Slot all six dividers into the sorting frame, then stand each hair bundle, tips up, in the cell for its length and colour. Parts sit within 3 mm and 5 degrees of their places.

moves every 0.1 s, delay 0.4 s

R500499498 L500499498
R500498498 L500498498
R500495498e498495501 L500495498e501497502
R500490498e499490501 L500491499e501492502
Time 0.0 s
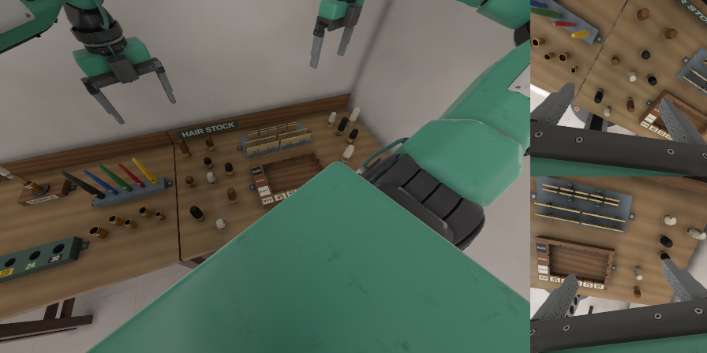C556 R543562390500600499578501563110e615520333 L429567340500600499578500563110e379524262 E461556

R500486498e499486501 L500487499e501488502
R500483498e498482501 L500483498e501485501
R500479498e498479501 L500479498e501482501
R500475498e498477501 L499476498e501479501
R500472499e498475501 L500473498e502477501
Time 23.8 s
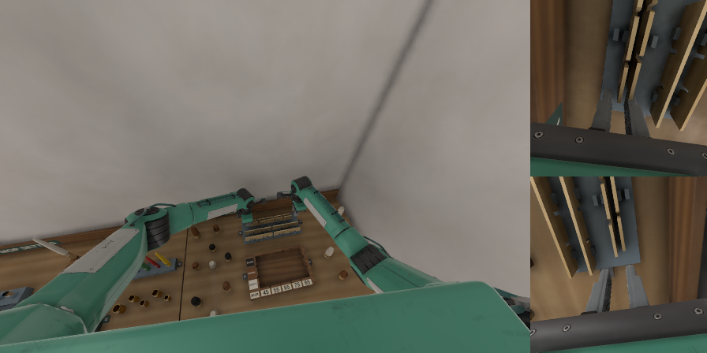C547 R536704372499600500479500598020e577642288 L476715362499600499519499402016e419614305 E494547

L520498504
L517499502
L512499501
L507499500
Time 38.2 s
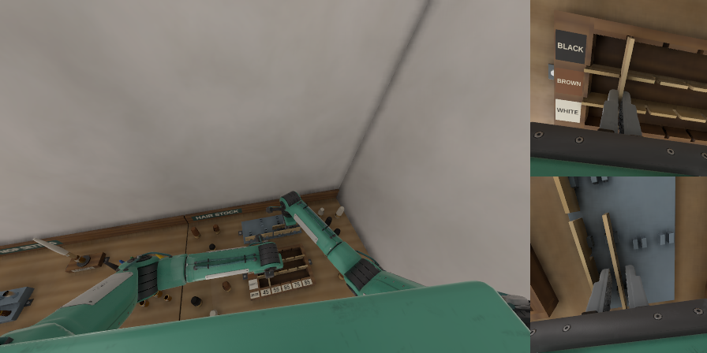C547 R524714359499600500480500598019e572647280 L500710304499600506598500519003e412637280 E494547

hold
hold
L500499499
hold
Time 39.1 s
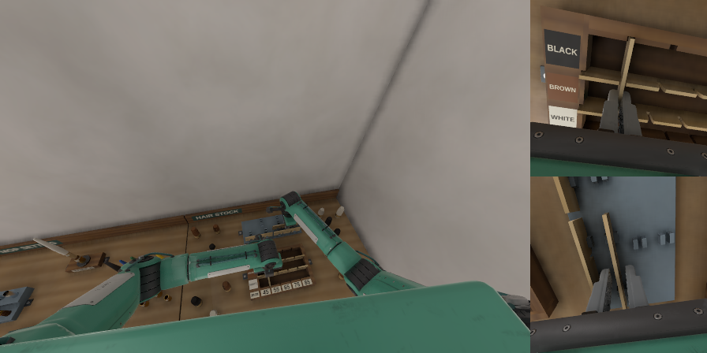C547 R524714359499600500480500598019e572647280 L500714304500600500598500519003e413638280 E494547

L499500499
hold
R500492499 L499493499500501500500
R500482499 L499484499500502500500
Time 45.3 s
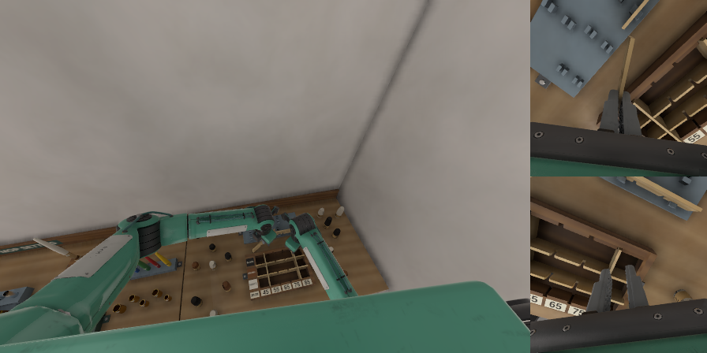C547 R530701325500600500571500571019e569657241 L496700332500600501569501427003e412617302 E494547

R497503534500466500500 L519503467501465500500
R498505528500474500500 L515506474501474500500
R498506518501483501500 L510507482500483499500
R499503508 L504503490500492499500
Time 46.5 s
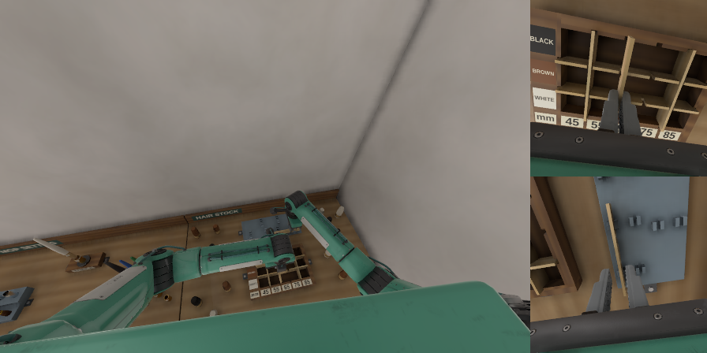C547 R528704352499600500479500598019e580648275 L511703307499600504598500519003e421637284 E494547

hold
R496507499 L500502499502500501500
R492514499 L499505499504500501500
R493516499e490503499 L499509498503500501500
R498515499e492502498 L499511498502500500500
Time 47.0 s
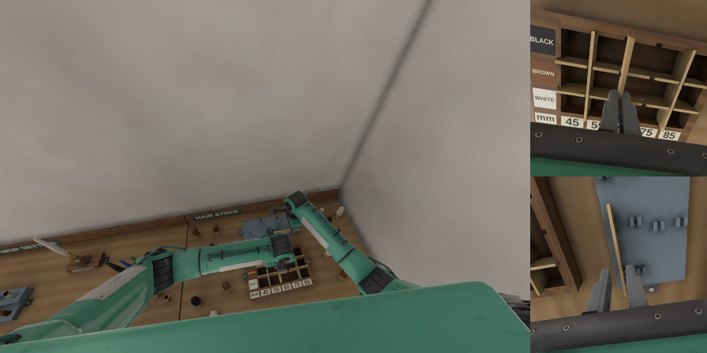C547 R527704352499600500479500598019e580648274 L511703307499600504598500519003e421636285 E494547

R500513499 L500508496
R500510499501500500500 L500505495
R499506499 L500506497499500500500
R500502499 L500508498496500499500
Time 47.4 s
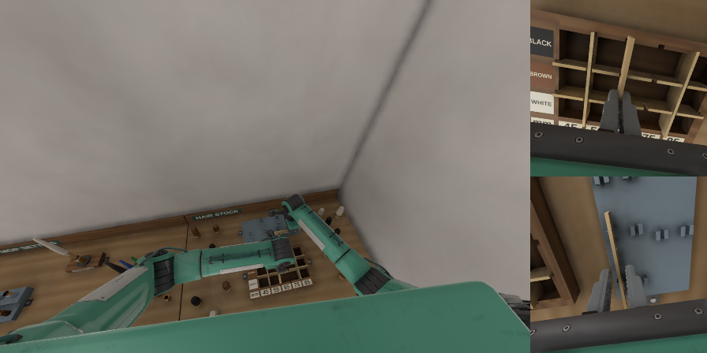C547 R525710351499600500479500598019e578649274 L511706307497600507598501519003e422637284 E494547

L500511499495500499500
R500499499 L499512500495500499500
L499509500496500499500
L500505500
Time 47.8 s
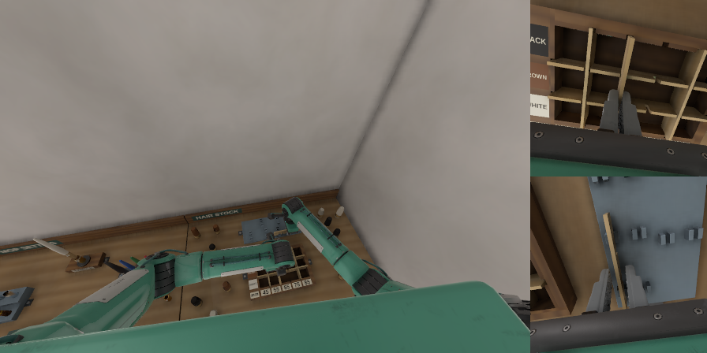C547 R525714351499600500479500598019e576649273 L511709306498600507598501519003e422638282 E494547

hold
hold
hold
hold
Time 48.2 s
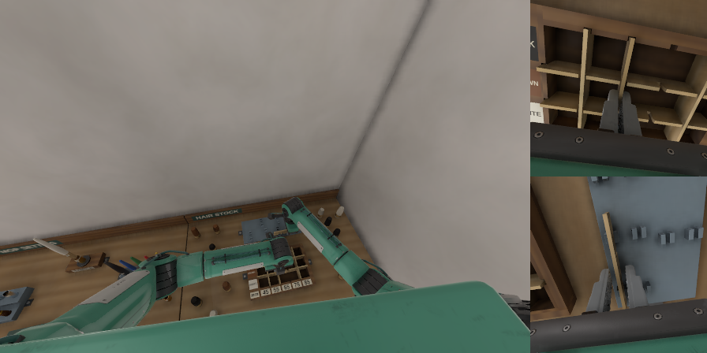C547 R525714352499600500479500598019e576649273 L510714306499600500598501519003e423639282 E494547

hold
hold
R500499500
hold
hold
hold
R500499499 L500499499500500500500
hold
hold
hold
R500499499500500500481 L500499499500500500516
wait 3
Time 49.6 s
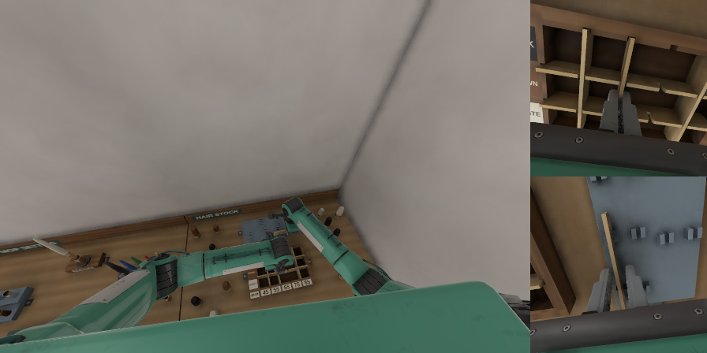C547 R525714352499600500479500598019e576649274 L511714306499600500598501519003e424639282 E494547

R499496499 L499496499
R499489499 L499488499
R500479497500504500500 L494479501501501500500
R499469491500514500500 L482472505500505500500
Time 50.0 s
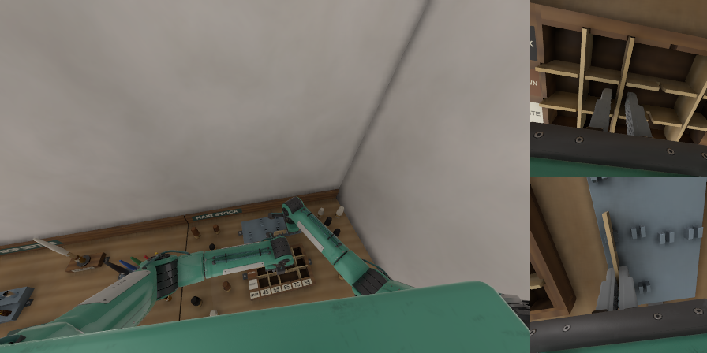C547 R526714352499600500479500598003e577649274 L511714306499600499598501519019e424639282 E494547

R497467482500524501500 L467471509500509500500
R495477473500530501500 L451478514500513500500e455479511
R494489468500533500500 L442487517500516500523e449475508
R494496467500534500500 L439492518500519500500e449474504
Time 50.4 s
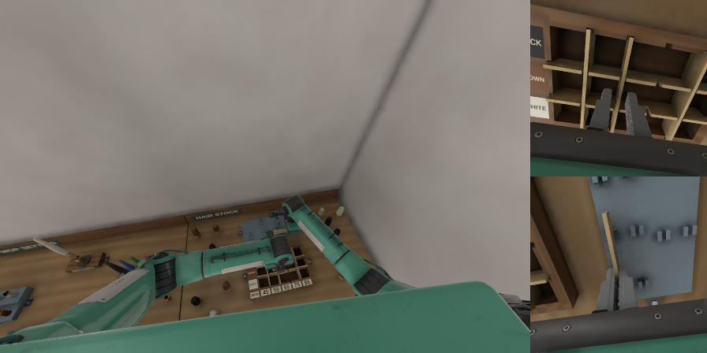C547 R525711352499600500480500598003e577649273 L510710306499600500598501519019e422638283 E494547

R495498467501534501500 L438495518500520500500e451473500
R496500468501534501500 L438498518500520501500
R496500468500534501500 L438500519500520501500
R496500469500533500500e473504461 L440502518499520500500
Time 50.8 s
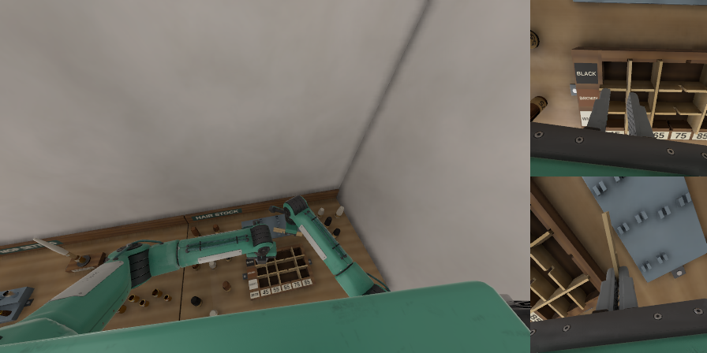C547 R524700342498600501524500597003e574653262 L491700313499600500600501500034e403630287 E494547

R496501467500533500500e471501458 L440504518500518500500
R496503464500534501500 L442508518500516500500
R496504466500530501500 L451511515500513501500
R498506474500521500500 L469514509500509501500
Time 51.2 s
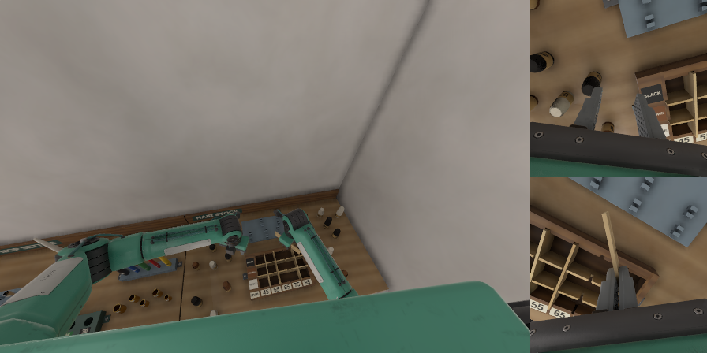C547 R523699328497600503569500572003e566657244 L464699321499600500595501470042e383618285 E494547

R499506484501513500500 L485512504500505500500
L496506501
R501501498500501500500
hold
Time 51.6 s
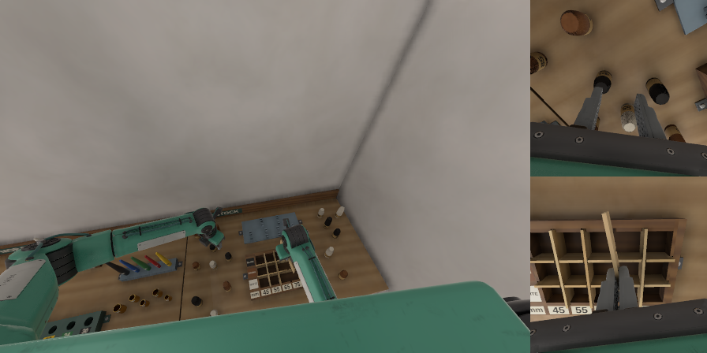C547 R521701314498600504595501531003e555656225 L440703329499600499585500448042e371610281 E494547

L501499499
hold
hold
hold
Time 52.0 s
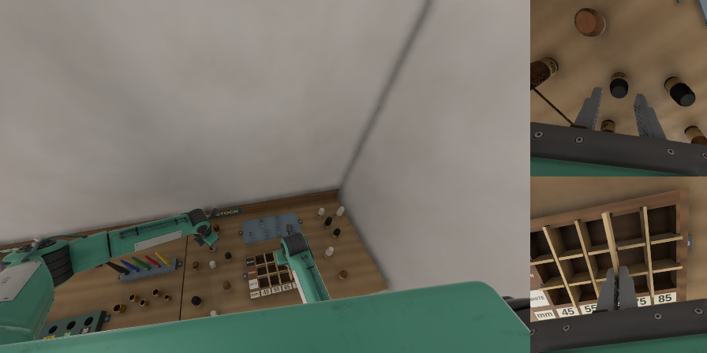C547 R521702310498600504598501520003e552655220 L436706331500600499583500444042e370610280 E494547

L502499499
hold
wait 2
R502502499502500501500 L501502499
R502506499503500501500 L500506499
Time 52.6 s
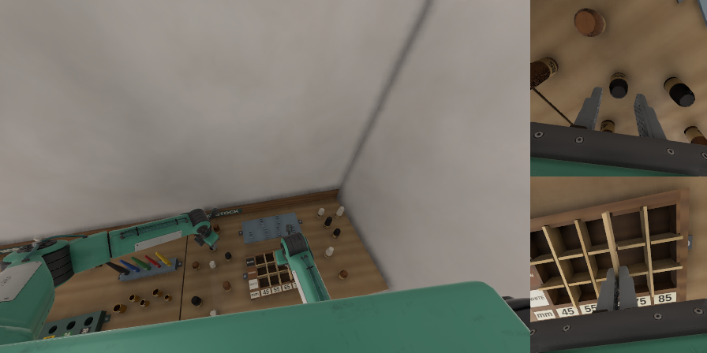C547 R521702310498600504598501520003e552655220 L436706331500600499583500444042e370610280 E494547

R502509498503500501500 L500508499
R501511497 L501507499e504501504
R501509496501500500500 L501506500
R502505497 L501504500
R501506498499500500500 L501503499
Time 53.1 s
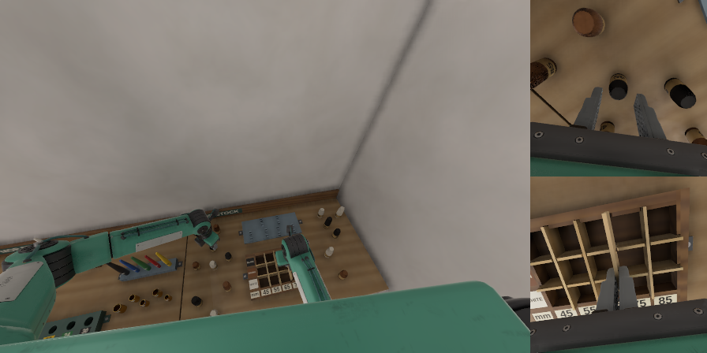C547 R521703310498600506598501520003e553655218 L436707330500600499583500444042e371611280 E494547

R501509498496500500500
R501511499495500499500
R501512500494500499500
R500509500496500499500
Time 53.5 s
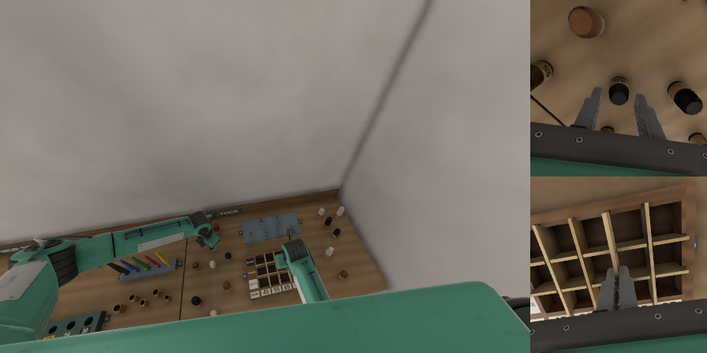C547 R521707309497600508598501520003e554654217 L436711331500600499583500444042e372611280 E494547

R500506500
hold
hold
hold
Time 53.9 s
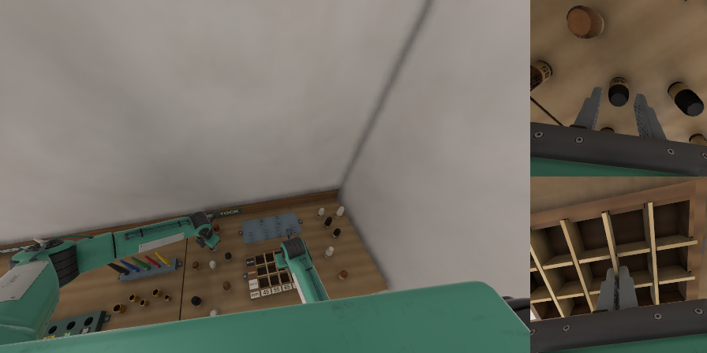C547 R521712309498600502598501520003e553655220 L436711331500600499583500444042e372611280 E494547

R501500499500500500516 L501499499500500501460
L501499499500500501460
L501499499500500500466
hold
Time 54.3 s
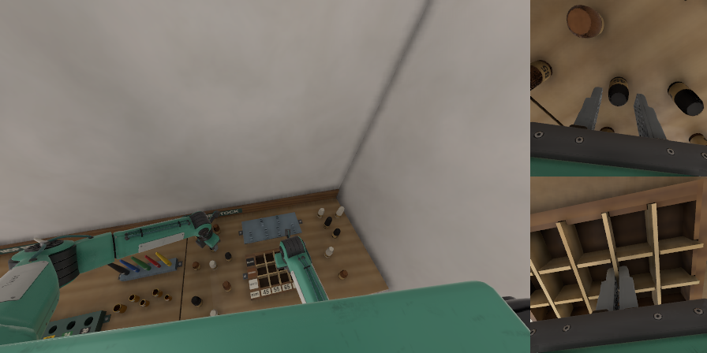C547 R521713310499600500598501520003e552655222 L436711331500600499583500444042e372611281 E494547

hold
hold
hold
hold
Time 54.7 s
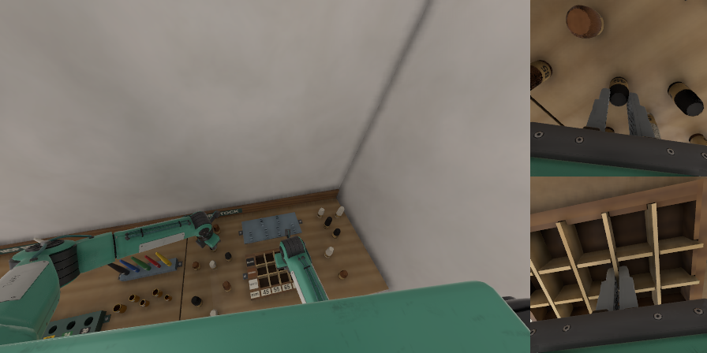C547 R521713310499600500598501520003e552655221 L436711331499600499583500444024e372611281 E494547

R501494499 L501493499
R501485500 L502482499
R506474501500497500500 L512470497
R517464504500491500500 L528459492
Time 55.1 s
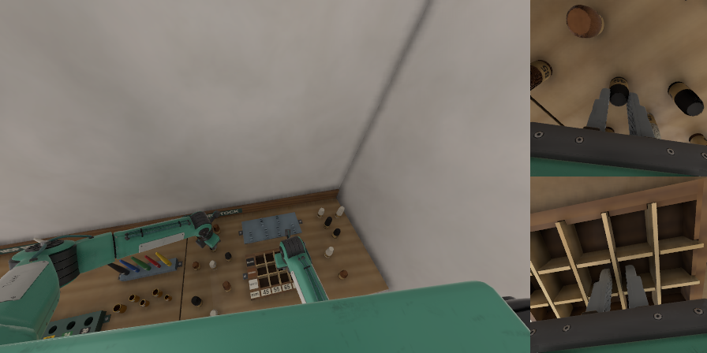C547 R521714309499600500598501520019e552655221 L436711331499600499583500444023e372611281 E494547

R533467509500483501500 L545460488
R550480514499476501500 L560473484e525506521
R561492518499472500523 L569487482e537514524
R564498519500471500500 L569495482e544519522
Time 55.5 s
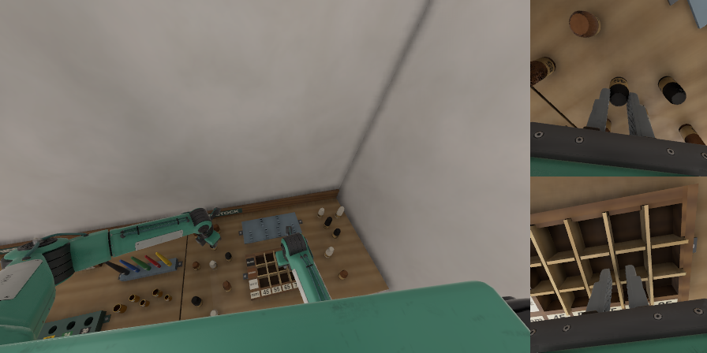C547 R523706310499600500597501523019e553655222 L440702330499600499583500444023e371609281 E494547

R562499518501472500500 L567502481e548522518
R560499517500474500500 L565507481e551522514
R550499514500480500500 L554510484
R535499510500487500500 L534514490
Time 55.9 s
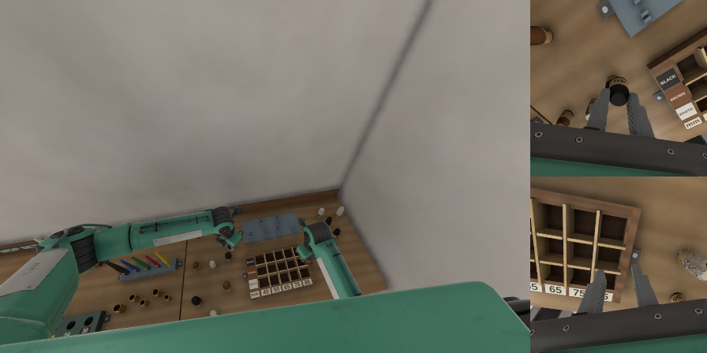C547 R541698315499600499585501552033e572656229 L461692324499600500583501444023e380611289 E494547

R519499505500494500500 L516513494
hold
R499499499
hold
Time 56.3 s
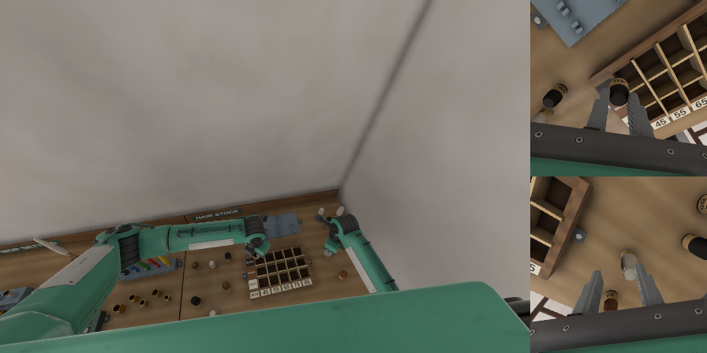C547 R567699323498600499558502582042e594650235 L489695316498600499583501444023e400620295 E494547

hold
hold
hold
hold
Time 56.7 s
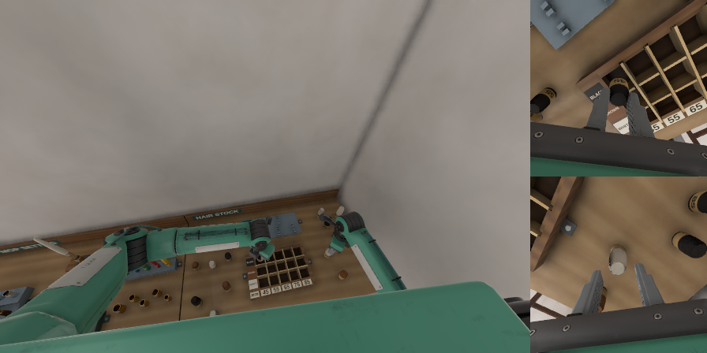C547 R571699324499600499555502583042e599649236 L492698315499600500583501444023e405623294 E494547

L498499499
hold
hold
hold
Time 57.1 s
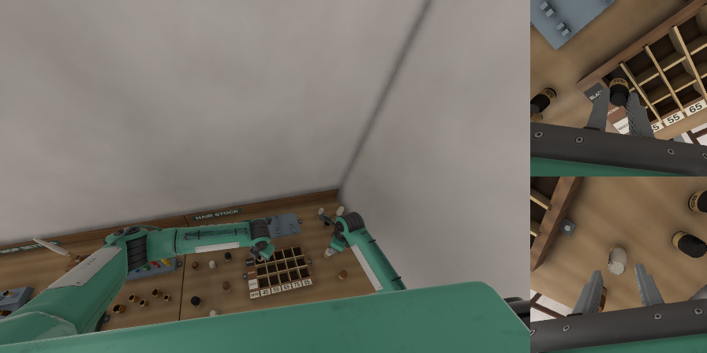C547 R571699324499600499555502583042e599649236 L492698315499600499583501444023e404623294 E494547

R498511499501500500500 L499513500
R497523499 L499525500
R498523499 L499525499
R499517500 L499518499
R500510500 L500511499
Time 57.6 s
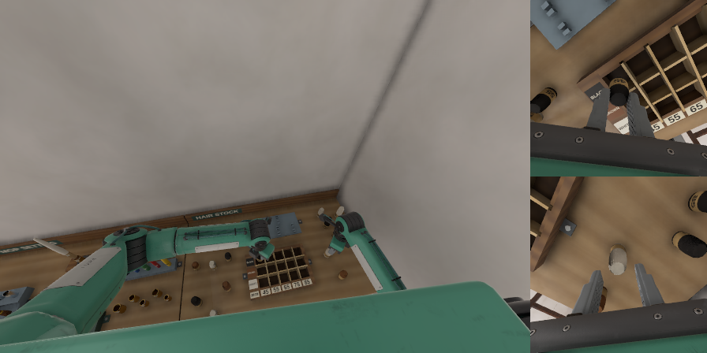C547 R571699324499600499555502583042e599649236 L492698315499600499583501444023e404623294 E494547

R500504499501500499460 L500504498501500499519
R499500499501500499460
R499499499500499500468 L499501499500500500500
hold
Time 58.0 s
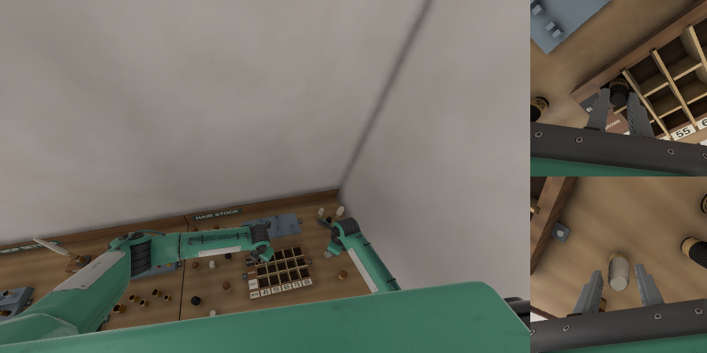C547 R570708324498600500555501583042e597650235 L492708316499600499583501444023e406626292 E494547

R500497499500500500500 L499497500
R498488498e497501500 L497489499
R493477495 L490482498
R477471486 L469485496e470487498
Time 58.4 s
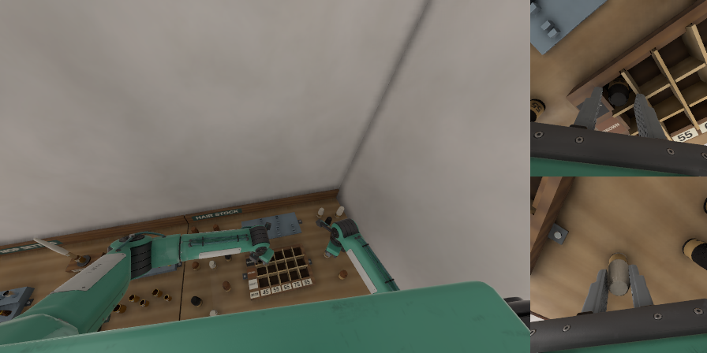C547 R570709324499600500555500584026e597650235 L492709315499600500583500444042e407627291 E494547

R459471477 L448493494e454484490
R445479469 L434497493e445482482
R440489466 L429499492e443480476
R439497466 L428499492e446478473
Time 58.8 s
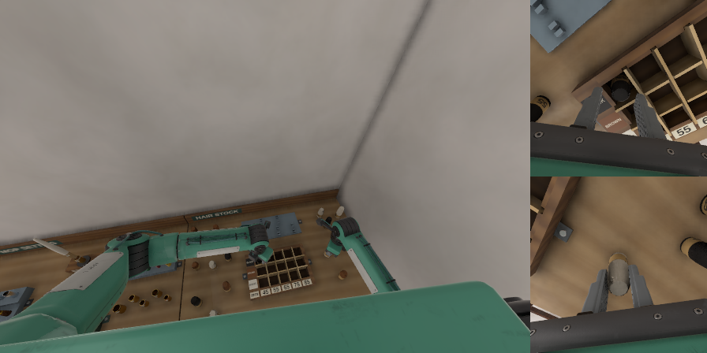C547 R569706324499600500555500584026e596650234 L491706315499600500583500444042e404625292 E494547

R443500468 L433499493e452477472
R457500475 L449500495e465481478
R472499483 L467500496
R487500492 L485499498
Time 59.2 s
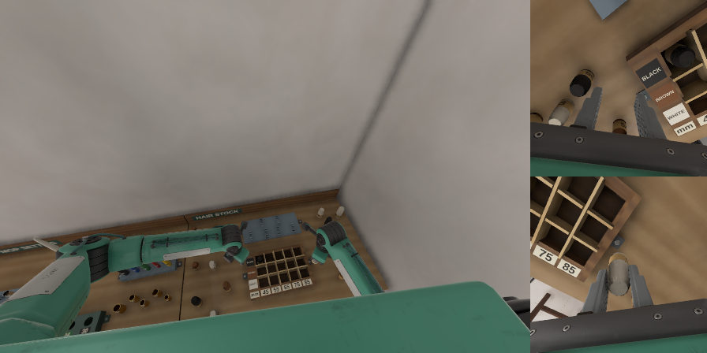C547 R548696312499600501555500584026e588652228 L464703313500600500583500444042e382617285 E494547

L496499499
hold
R501499499
L501499499
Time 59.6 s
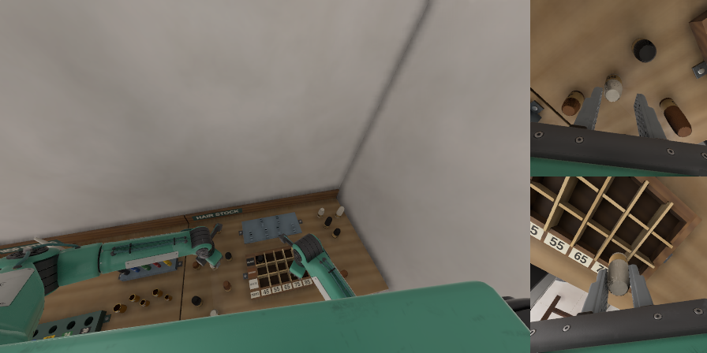C547 R530695302499600500555500583026e579654223 L443704311500600500583500444042e366609275 E494547

hold
R501500499
hold
hold
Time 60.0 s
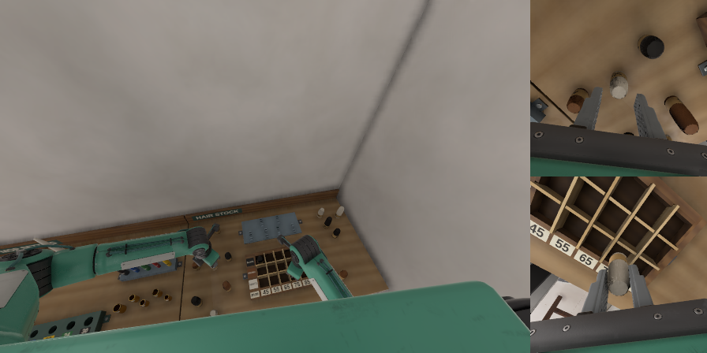C547 R528695301499600500555500583026e577654223 L440704311500600499583500444042e365609274 E494547

R501499499
L501499499
hold
R501507499 L501504499
R502519500 L501512499
R502525500 L501515499
R501523500 L501513499
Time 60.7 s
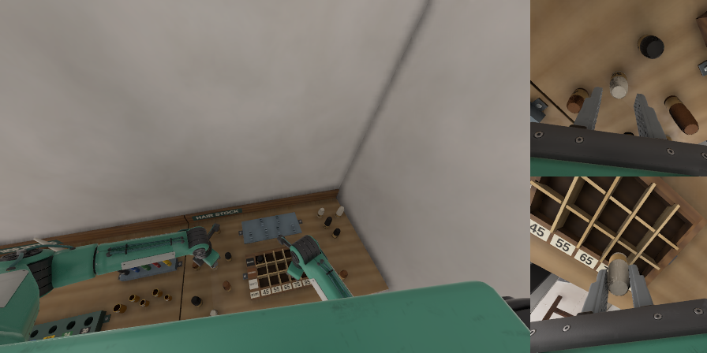C547 R528695301499600500555500583026e578654223 L440703311499600499583500444042e365609274 E494547

R500515499 L501509499
R500507499 L501505499
R501502499500500500516 L501501499500500500460
L501499499500500500460
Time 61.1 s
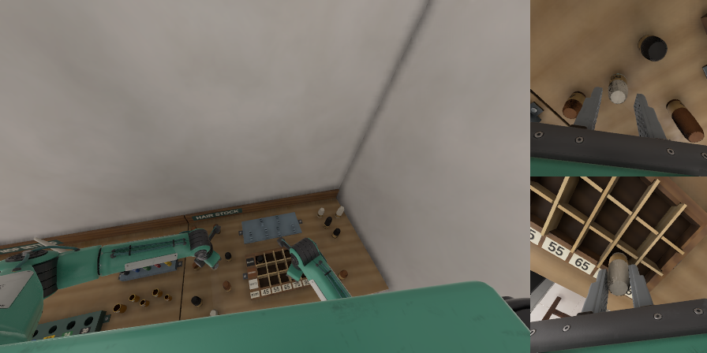C547 R528702301499600500555501583026e578654222 L440708311499600499583500444042e366611274 E494547

L500499500500500500460
L500499500500500500474
hold
L501499499
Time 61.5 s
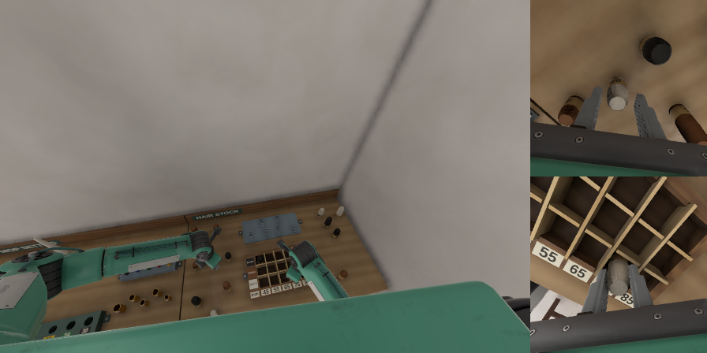C547 R528707301499600500555500583034e578654222 L441711311499600499583500444042e368612274 E494547

R500494499 L501496499
R500485499 L501491499
R502469501 L505484498
R504451504 L514477496
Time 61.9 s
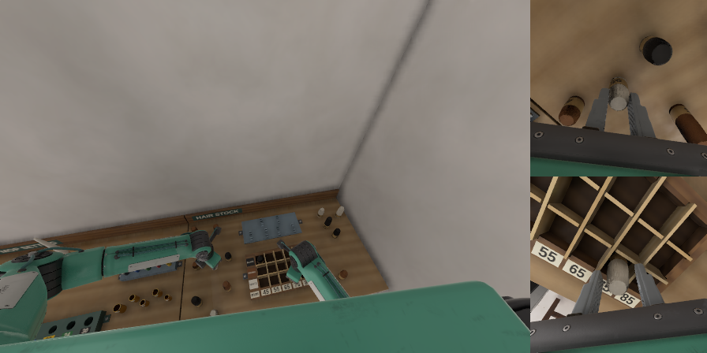C547 R528707301499600500555501583042e578654222 L440711311499600499583500444025e367612274 E494547

R509448509501500501500 L526476494
R516458517e501502519 L538480491e517505516
R525473528e504502526 L545486490e524511519
R534488540e510500533 L548491489e529515518
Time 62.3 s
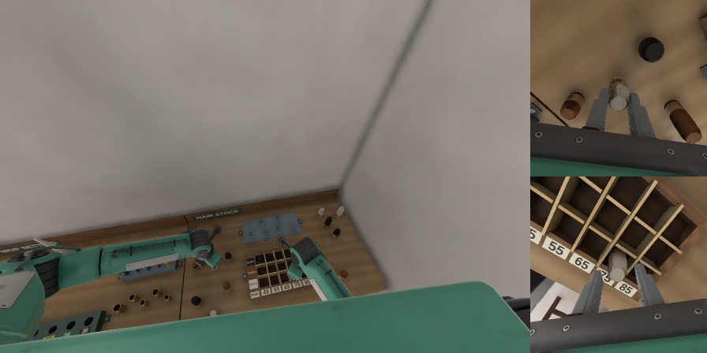C547 R529697302499600500555500583042e579654223 L442706311499600499583500444025e367611274 E494547

R541498548e515498538 L549495489
R542500550e516496540 L548497489
R543499550500500499500e516494541 L548498488
R543499550e515492542 L548498488
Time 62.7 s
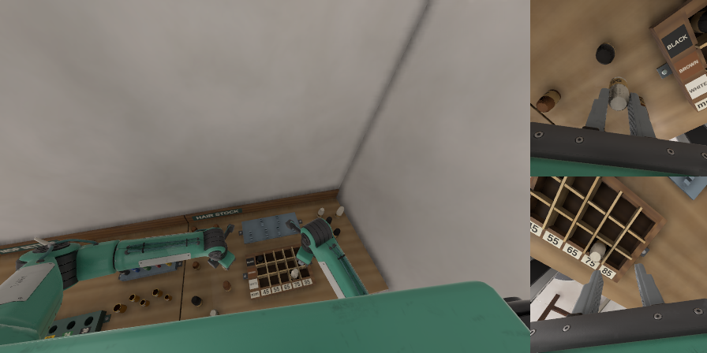C547 R537682312498600501555500584042e580655231 L458698307499600499583500444025e373613280 E494547

R542500550500500500500e514490541 L547499489
R542502551500500500500e513487541 L548500488
R539510547e510487536 L545499489
R534523541 L541499490
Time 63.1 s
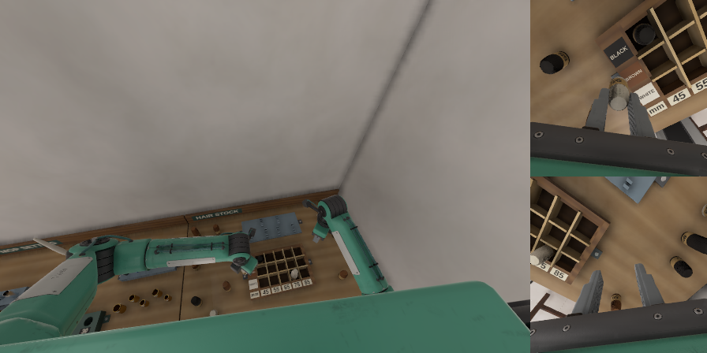C547 R555682333499600500555501584042e586653247 L479697302499600499583500444025e388621286 E494547

R525529529 L531499492
R512526514 L520499494
R502518503 L510499496
R498507499
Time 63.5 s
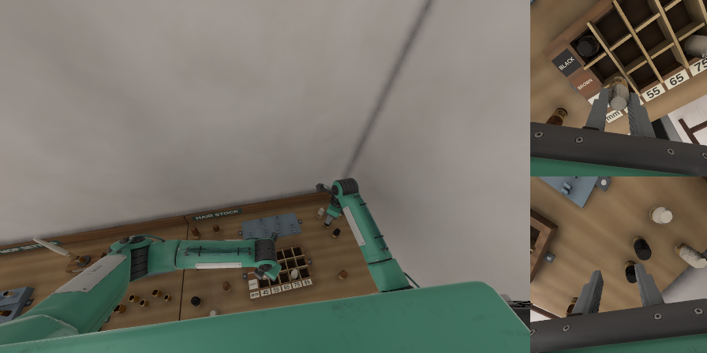C547 R570684353498600499555502584042e591648264 L497697298499600499583501444025e406628290 E494547

hold
hold
hold
hold
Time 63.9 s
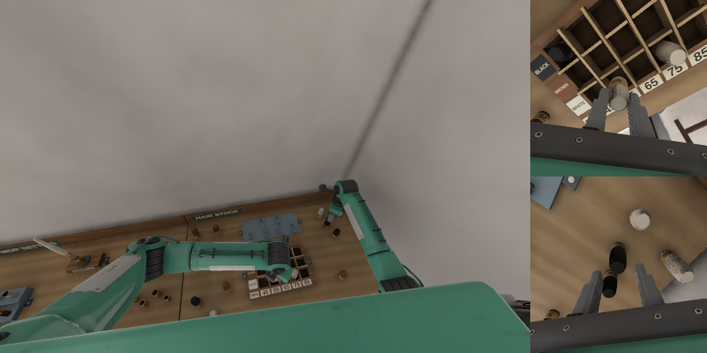C547 R577696361499600499555501584042e592646269 L507697296499600500583501444025e415630290 E494547

hold
R498498499 L498499499
hold
hold
R499499499
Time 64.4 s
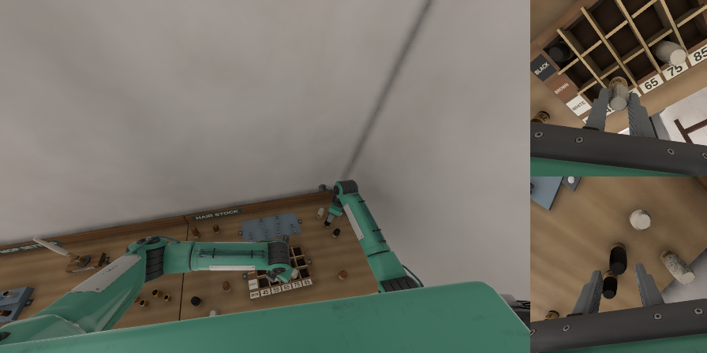C547 R577696361499600500555501584042e592646269 L507697296499600499583500444025e416630291 E494547

hold
R499501499 L499502499
R499513499 L499512499
R499525498 L499523498
R500526498 L499524499
R500521499 L499519499
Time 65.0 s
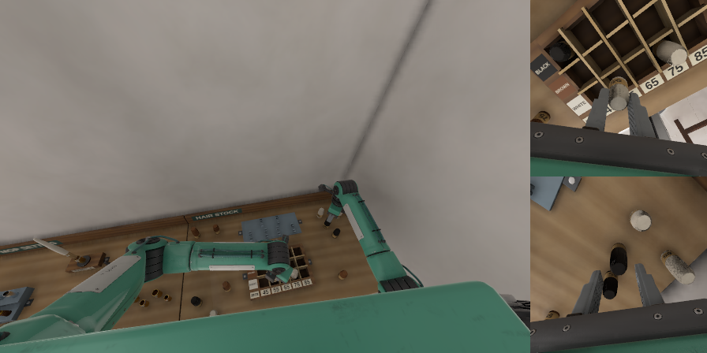C547 R577696361499600500555501584042e592646269 L507697296499600500583500444025e415630291 E494547

R500511499 L499511499
R499504499500500499460 L499504499501500499517
R499500499500500499460 L499500499
R499499499500500500468 L499500498500500500500
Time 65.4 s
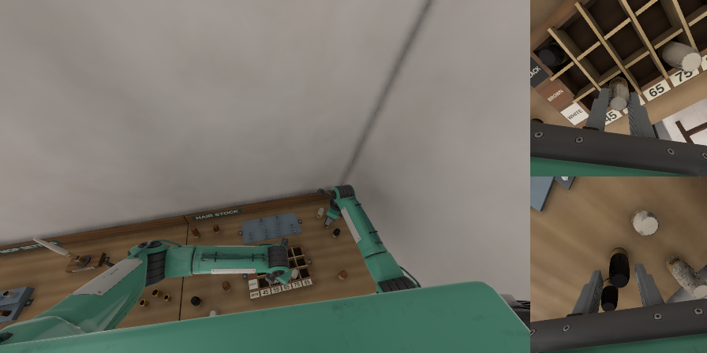C547 R577705361499600500555501584042e591647269 L507705296499600499583500444025e416633288 E494547

hold
R500497499 L500498499
R499492499 L498490499
R496485497 L494482497e492493506
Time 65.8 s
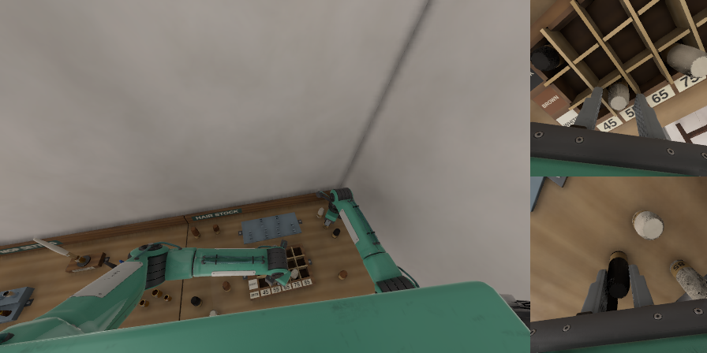C547 R577708361500600500555501584026e590647269 L507708296500600500583500444042e416634287 E494547

R488477490 L480477490e477491504
R478472481 L464477482e463491497
R467476472 L452485475e452491488
R461484466 L446494472e448490481
